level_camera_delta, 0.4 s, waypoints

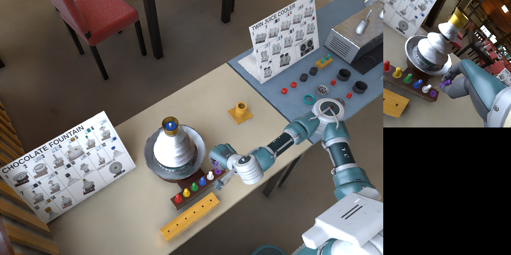R 61 1039 458, -9 99 12, -58 -15 80, 5, tips 15 35 124, 24 53 125, 6 56 126, -10 43 56, -22 42 51. Base. Camera 1222, -3 86 51, 100 3 0

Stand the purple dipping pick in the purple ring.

R512551521500501500495t500512496i499495498m500492496r500500500l500500500 B500500500
